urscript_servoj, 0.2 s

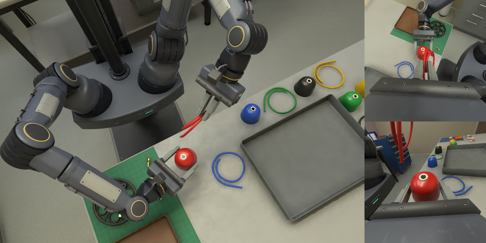R joints -7 60 14 77 42 70 63, 451 127 963, -45 84 -32, 89 46 -6, 71. L joints -9 -5 -13 100 15 71 107, 403 206 1142, 26 -55 -80, -90 -44 1, 11. Torso joints 488. Camera 678 89 1773, -40 8 -91, 34 94 -7
servoj([-0.1156, 1.0493, 0.2458, 1.3429, 0.7249, 1.2263, 1.1057]) # right
rq_move(90) # right
servoj([-0.1646, -0.0787, -0.2252, 1.7406, 0.2588, 1.2363, 1.8631]) # left
rq_move(230) # left
set_torso([0.488])

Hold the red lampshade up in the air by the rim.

servoj([-0.1438, 1.0967, 0.2544, 1.2639, 0.6551, 1.3743, 1.1023]) # right
rq_move(98) # right
servoj([-0.1810, -0.0224, -0.2167, 1.6296, 0.3045, 1.3467, 1.7803]) # left
rq_move(254) # left
